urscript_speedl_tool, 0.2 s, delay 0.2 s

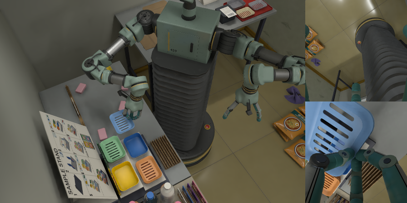R -159 1222 772, -24 96 -12, 85 27 45, 0, tips 0 -11 147, 6 4 146, -5 4 146. L 348 1041 682, 1 100 0, -92 1 -40, 142, tips 0 82 147, 71 -41 147, -71 -41 147. Base. Camera 1419, -3 82 58, 100 4 0

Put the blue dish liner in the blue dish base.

speedl(in_tool([-0.119, 0.049, 0.099, 0.00, 0.00, 0.00]), a=5) # right
rq_move(241) # right
set_thumb([0.000, 0.000, 0.000]) # right
set_index([0.000, 0.000, 0.000]) # right
set_middle([0.000, 0.000, 0.000]) # right
speedl(in_tool([0.000, 0.000, 0.000, 0.00, 0.00, 0.00]), a=5) # left
rq_move(0) # left
set_thumb([0.000, 0.000, 0.000]) # left
set_index([0.000, 0.000, 0.000]) # left
set_middle([0.000, 0.000, 0.000]) # left
set_base([0.000, 0.000, 0.00])
